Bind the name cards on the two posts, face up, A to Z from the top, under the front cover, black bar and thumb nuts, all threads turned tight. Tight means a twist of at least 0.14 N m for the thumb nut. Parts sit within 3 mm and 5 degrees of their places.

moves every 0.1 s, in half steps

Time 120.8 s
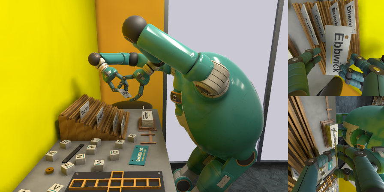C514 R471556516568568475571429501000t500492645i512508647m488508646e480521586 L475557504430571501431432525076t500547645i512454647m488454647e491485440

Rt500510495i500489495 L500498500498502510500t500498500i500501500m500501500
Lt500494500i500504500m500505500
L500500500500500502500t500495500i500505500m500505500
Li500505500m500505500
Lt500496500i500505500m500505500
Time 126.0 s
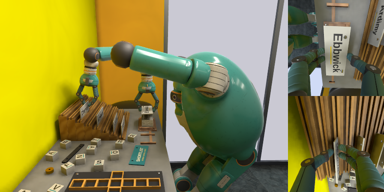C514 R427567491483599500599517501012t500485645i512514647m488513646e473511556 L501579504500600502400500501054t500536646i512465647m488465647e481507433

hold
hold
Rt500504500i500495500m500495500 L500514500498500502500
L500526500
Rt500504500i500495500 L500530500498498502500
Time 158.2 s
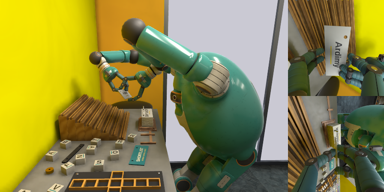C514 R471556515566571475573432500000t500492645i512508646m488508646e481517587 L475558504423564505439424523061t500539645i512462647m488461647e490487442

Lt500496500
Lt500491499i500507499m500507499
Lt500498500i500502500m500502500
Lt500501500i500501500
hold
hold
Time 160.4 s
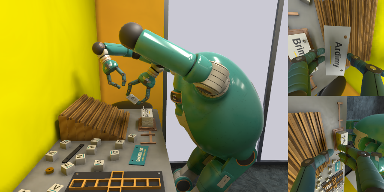C514 R465551527547586482587452499011t500485645i512513646m488514646e486510592 L485564503442582501419443516055t500536646i512465647m488465647e488491441

R498496538509498535500 L524508503503490468500
R500500539510498533500 L526510503503492468500
R500498539508496532500 L526508501503492468500
R500498539508496532500 L524510501503490468500
R500498539510498533500 L524510503503490468500
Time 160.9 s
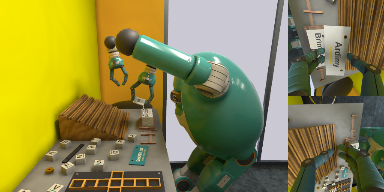C514 R465551538518598490598481498011t500485645i512513646m488514646e496506602 L493567503470595499405470508055t500536646i512465647m488465647e485496436

R500500539510498533500 L526510503503492468500
R500500539510496533500 L526512501503492468500
R500500539510496533500 L524518501502492470500i500502500
R499500536508498530500 L522524501501492474500m500501499
R498500530505498524500 L518530502500494482500e492524498
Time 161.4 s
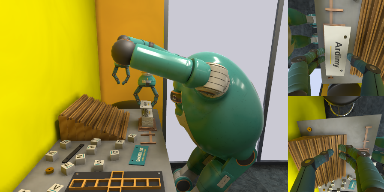C514 R464551548490600498600510500011t500485645i512513646m488514646e508505612 L500571504496600500400496501054t500536646i512465647m488465647e481505433

R500500520503498515500e529494516 L510530500500498490500
R502500511502500509500 L504518499
L502506500m500501500
L500502500
hold
hold
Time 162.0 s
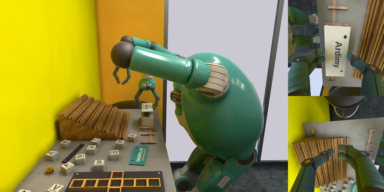C514 R464551551483598500598517501011t500485645i512513646m488514646e512504614 L501575504500600500400500500054t500536646i512465647m488465646e481507433

Lm500501501
hold
hold
hold
L500504500500498500500
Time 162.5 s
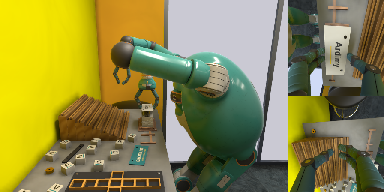C514 R464551551483598500598517501011t500485645i512513646m488514646e512504614 L501575504500600500400500500054t500536646i512465647m488465647e481507433

L498506502
L498510502
L500512500
L502512498t500499499
L500510500m500501499
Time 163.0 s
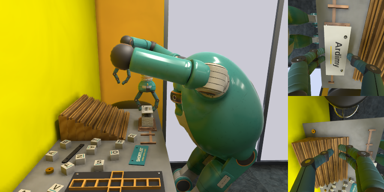C514 R464551551483598500598517501011t500485645i512513646m488514646e512504614 L501578504500600500400500499055t500536645i512465647m488465647e480509434

L500506500
hold
Li500501500
Lt500498500
Lm500501500
L500506500t500498501
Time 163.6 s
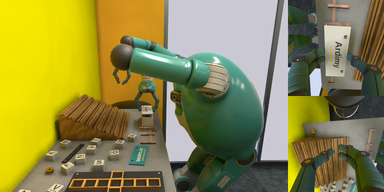C514 R464551551483598500598517501011t500485645i512513646m488514646e512504614 L501579504500600500400500499054t500536645i512465647m488465646e480509434

L500512500
L500514500
L502512500
L502508500
hold
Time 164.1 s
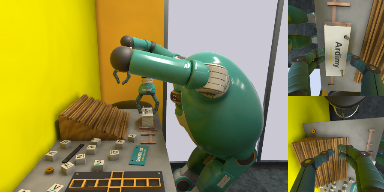C514 R464551551483598500598517501011t500485645i512513646m488514646e512504614 L501582504500600500400500499054t500536646i512465647m488465646e480511434

Lm500501501
hold
Lt500500499i500499500m500499500
Lt500506501i500494501m500494501
Lt500520503i500482503m500484502
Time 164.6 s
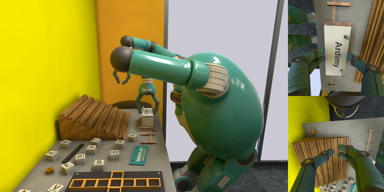C514 R464551551483598500598517501011t500485645i512513646m488514646e512504614 L501582504500600500400500499056t500537646i512464647m488464647e480511434

Lt500530502i500475502m500470501
Lt500531499i500469499m500470499
Lt500520497i500478497m500481498
Li500487497m500489498
Lt500503498
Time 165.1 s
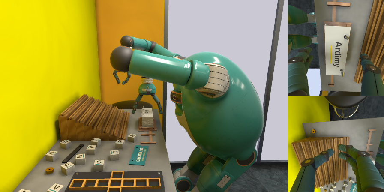C514 R464551551483598500598517501011t500485645i512513646m488514646e512504614 L501582504500600500400500499126t500574646i512428647m488429648e480511434

Lm500497499
L500496500t500497500i500504500m500503500
L498480498t500488500i500512500m500512500
L498462491t500488500
L497452465500502500500t500490499i500510499m500510499
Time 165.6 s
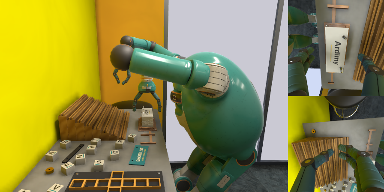C514 R464551551483598500598517501011t500485645i512513646m488514646e512504614 L501578503500600500400500499111t500564646i512437647m488437647e480509433

L493452435500504500500t500493499i500510499m500510499
L490470410500506498500t500495500i500511500m500511500
L488492400500506498500t500495500i500512500m500511500
L488502398500506500500t500494500i500513497m500512498
L488500398500506500500t500492500i500512493m500511494
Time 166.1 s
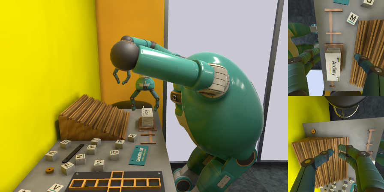C514 R464551551483598500598517501011t500485645i512513646m488514646e512504614 L498571479500600501400500504085t500555646i512454646m488453646e485507406

L489500396t500492500i500506495m500511490e552502388
L489500396498504500500t500491498i500505493m500505493
L488502398498506498500t500491495m500502496
L486502399500506498500t500491491i500502497
L486502399500506500500t500497499i500502499m500502499
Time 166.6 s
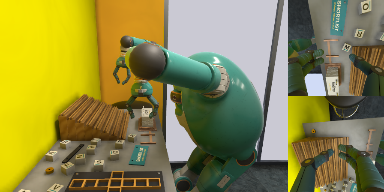C514 R464551551483598500598517501011t500485645i512513646m488514646e512504614 L496572453500600501400500508062t500542642i512464637m488463637e503509376

L488506400500506500500t500497504i500504499m500505499
L489522412500504500500t500500499i500499500m500500499
L490538429500504502500t500497497i500500499m500501500
L494554452t500494496i500502500m500502500e539510477
L495562473t500500496i500499500m500498500
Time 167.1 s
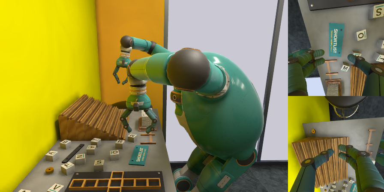C514 R464551551483598500598517501011t500485645i512513646m488514646e512504614 L493578429500600501401500513055t500537639i512465636m488465636e524512361

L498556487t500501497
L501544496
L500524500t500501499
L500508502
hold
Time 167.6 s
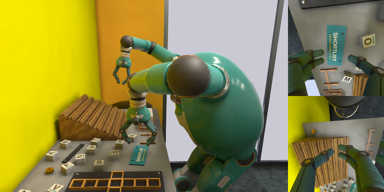C514 R464551551483598500598517501011t500485645i512513646m488514646e512504614 L493589426500600500401500513056t500537636i512464636m488464636e523516360

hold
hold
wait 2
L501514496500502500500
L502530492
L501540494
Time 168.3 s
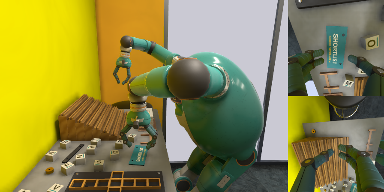C514 R464551551483598500598517501011t500485645i512513646m488514646e512504614 L493594426500600500401500514057t500537636i512464636m488464636e523517360

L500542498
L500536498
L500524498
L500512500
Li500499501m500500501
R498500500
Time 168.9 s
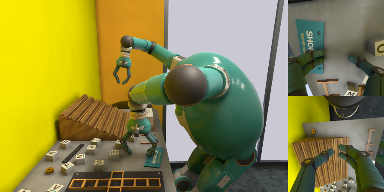C514 R464551551483598500598517501011t500485645i512513646m488514646e512504614 L493600425500600500401500514056t500537636i512464635m488464636e522521360

Li500499502
hold
Li500498502m500499502
Li500498502
hold
L500504500i500498502
L500496500
L500484500
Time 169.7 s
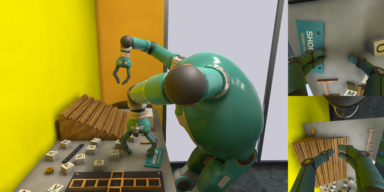C514 R463551551483598500598517501011t500485645i512513646m488514646e512504614 L493600425500600500401500514057t500537636i512464637m488463637e522521360

L500466500
L500454500i500501499m500501499
L500458500
L500472500
L500486500
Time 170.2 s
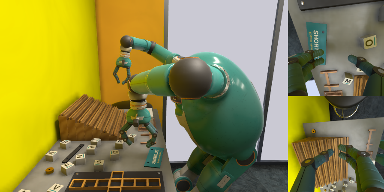C514 R463551551483598500598517501011t500485645i512513646m488514646e512504614 L493590425500600500401500514057t500538636i512463637m488464637e524516360

hold
L500500500
hold
B499500500
B490500500
B477501500
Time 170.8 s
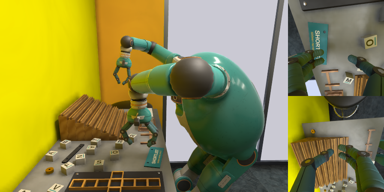C514 R464551551483599500599517501011t500485645i512513646m488514646e513504614 L494590425500600500401500514057t500537636i512463637m488464637e526516360

B467502500
B467502500
B478501500
hold
hold
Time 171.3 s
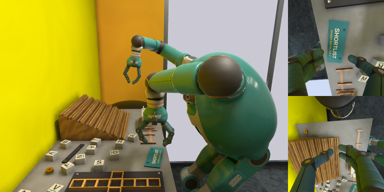C514 R479550551482598500598518501011t500485645i512513646m488514646e526504614 L508589426499600500401499514057t500537636i512463637m488464637e539516360

hold
hold
hold
hold
hold
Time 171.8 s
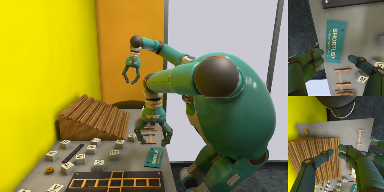C514 R477551551483598500598517501011t500485645i512513646m488514646e525504614 L507589426500600500401500514057t500537636i512463637m488464637e538516360

hold
hold
L502512490500504500500
L502528480500508500500
L504538480500508500500
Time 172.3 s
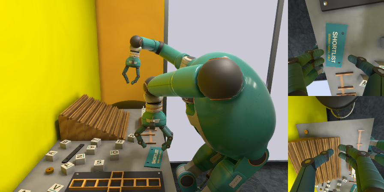C514 R477551551483598500598517501011t500485645i512513646m488514646e526504614 L507592423500600500401500517057t500537636i512463637m488464637e540517359

L503542486500506500500
L501538494
L500526500
L500514500
hold
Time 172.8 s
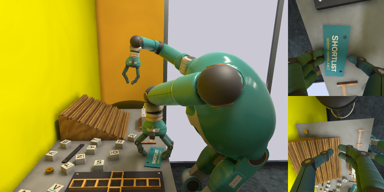C514 R477551551483598500598517501011t500485645i512513646m488514646e526504614 L507600422500600500402500519057t500537635i512463637m488464637e540520358

hold
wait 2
L500504500t500496495i500505494m500505494
L500506500t500496494
L500508500i500504495m500504495
Lt500498498i500504498m500504498
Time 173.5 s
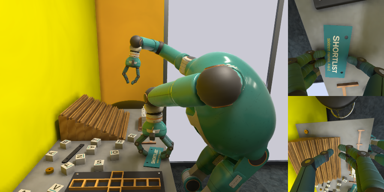C514 R477551551483598500598517501011t500485645i512513646m488514646e526504614 L507602422500600500402500519048t500533630i512468631m488469631e539521358

L500502500t500499501i500500499m500501500
Lt500500504i500501499m500501499
Lt500498503i500502499m500502499
Lt500498503
hold
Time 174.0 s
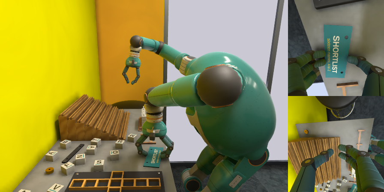C514 R477551551483598500598517501011t500485645i512513646m488514646e526504614 L507601422499600500402499519048t500534632i512469630m488469631e540521358

Lt500498501
Li500502500
hold
hold
L502504498
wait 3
Lm500502500
hold
hold
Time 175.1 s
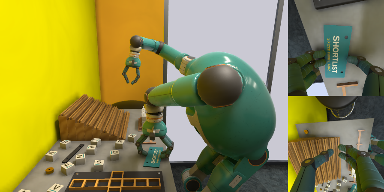C514 R477551551483598500598517501011t500485645i512513646m488514646e526504614 L507601422499600500402499519048t500534632i512469631m488469631e540521358

L502500498
L502494498
L502480500t500497499i500503500m500503500
L500460502t500496497m500504500
L500432500t500495496i500504499m500504499
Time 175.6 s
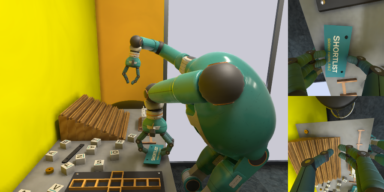C514 R477551551483598500598517501011t500485645i512513646m488514646e526504614 L508597422500600500402500519048t500534632i512469631m488469631e541519358

L500408502t500494496i500504499m500505499
L497400514t500493497i500505499
L498406530t500493497e482468517
L496432558498496498500t500492497i500506499m500506498e445476530
L495458585498492498500
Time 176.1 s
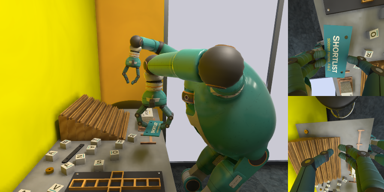C514 R477551551483598500598517501011t500485645i512513646m488514646e525504614 L507573429500600500402500518048t500534631i512469632m488469632e538510362

L494482599498492500500
L495494603500492500500
L495500605500492500500
L495502605500492500500e415492595
L493502605500492500500
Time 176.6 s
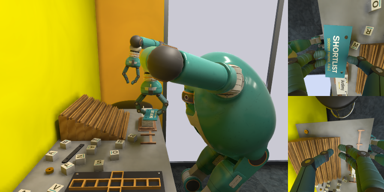C514 R477551551483598500598517501011t500485645i512513646m488514646e526504614 L505570458500600499401500510048t500534631i512469632m488469632e510510384

L493500603500492502500
L495502603500492502500
L495500603502494500500
L495500605502494500500
L493502603502492500500e475496601
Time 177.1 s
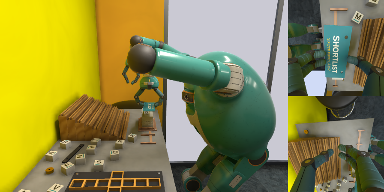C514 R477551551483598500598517501011t500485645i512513646m488514646e526503614 L504570487500600499400500503048t500534631i512469632m488469632e496509413

L495510595502492502500e485496595
L496518577500494502500
L496526548
L498530520502498500500
L499520504
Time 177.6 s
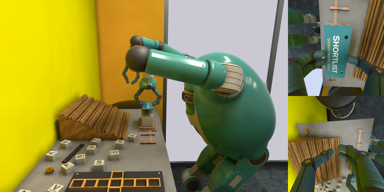C514 R477551551483598500598517501011t500485645i512513646m488514646e526504614 L502575504500600499400500498048t500534631i512469632m488469632e494511431

hold
hold
hold
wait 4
L498502500
hold
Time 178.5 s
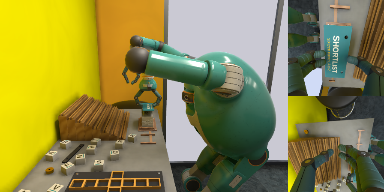C514 R477551551483598500598517501011t500485645i512513646m488514646e526504614 L502577504500600500400500498048t500534631i512469632m488469632e494512431

hold
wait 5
L498502502
L496504501
L496508499
L498512500
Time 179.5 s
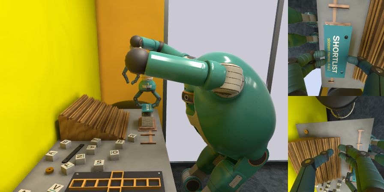C514 R477551551483598500598517501011t500485645i512513646m488514646e526504614 L501578504500600500400500498048t500534631i512469632m488469632e493512431

L500514500
L500514500
hold
hold
hold
L500506500
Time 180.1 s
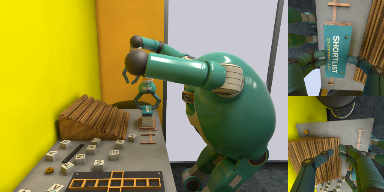C514 R477551551483598500598517501011t500485645i512513646m488514646e526504614 L501580504500600500400500498048t500534631i512469632m488469632e493514431

L500512498500500498500
L500510498
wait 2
Lt500494498i500505499m500505499
Lt500498499i500502500m500502500
Lt500501501i500499501m500499501
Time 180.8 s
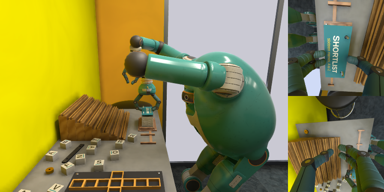C514 R477551551483598500598517501011t500485645i512513646m488514646e526504614 L501582504501600500400501498048t500534631i512469632m488469632e493515431

Lt500502503i500498503m500498503
Lt500503505i500497505m500497505
Li500497504m500497504
Lt500502502i500497502m500497502
Lt500501500
L500498500
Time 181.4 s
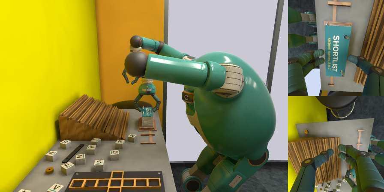C514 R477551551483598500598517501011t500485645i512513646m488514646e526504614 L501582504501600500400501498056t500537636i512464637m488464637e493515431

L500482500
L500462500
L500454502
L500458502
L500476500
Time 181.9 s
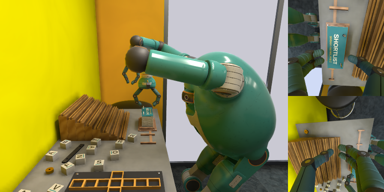C514 R477551551483598500598517501011t500485645i512513646m488514646e526504614 L501574504501600500400501498057t500537635i512464637m488464637e494510430

hold
hold
L491486492500502500500t500498498i500504495m500504495
L481474482500504500500t500488494i500512494m500512494
L459480459500504500500
